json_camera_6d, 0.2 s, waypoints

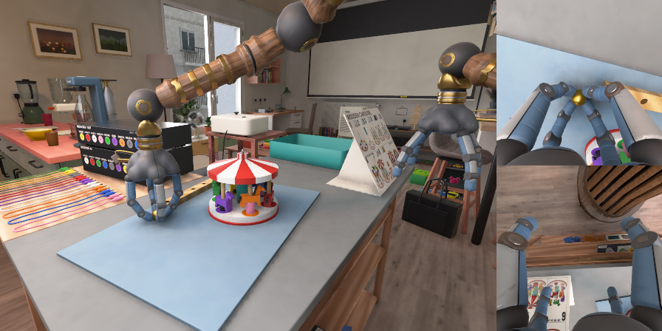R 518 14 715, 1 96 28, -100 2 -3, 195, tips 0 -110 179, 109 0 179, 0 109 179, -109 0 179. L -245 128 706, 1 96 28, -50 -24 83, 24, tips 0 22 178, 22 0 179, 0 -22 178, -20 0 178. Base. Camera 346, 0 -96 -28
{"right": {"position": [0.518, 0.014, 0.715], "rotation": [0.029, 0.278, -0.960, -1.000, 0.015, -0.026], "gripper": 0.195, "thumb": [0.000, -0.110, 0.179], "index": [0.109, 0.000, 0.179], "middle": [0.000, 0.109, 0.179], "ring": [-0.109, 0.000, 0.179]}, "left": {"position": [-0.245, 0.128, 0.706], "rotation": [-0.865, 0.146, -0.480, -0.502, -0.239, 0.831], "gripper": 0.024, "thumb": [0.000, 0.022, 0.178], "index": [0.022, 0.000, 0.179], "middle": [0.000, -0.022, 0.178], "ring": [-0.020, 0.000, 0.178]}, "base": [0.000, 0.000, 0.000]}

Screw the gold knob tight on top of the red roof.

{"right": {"position": [0.518, 0.014, 0.715], "rotation": [0.029, 0.279, -0.960, -1.000, 0.015, -0.026], "gripper": 0.195, "thumb": [0.000, -0.110, 0.179], "index": [0.109, 0.000, 0.179], "middle": [0.000, 0.109, 0.179], "ring": [-0.109, 0.000, 0.179]}, "left": {"position": [-0.245, 0.128, 0.706], "rotation": [-0.865, 0.146, -0.480, -0.502, -0.239, 0.831], "gripper": 0.009, "thumb": [0.000, 0.010, 0.172], "index": [0.004, 0.000, 0.169], "middle": [0.000, -0.005, 0.169], "ring": [-0.004, 0.000, 0.169]}, "base": [0.000, 0.000, 0.000]}
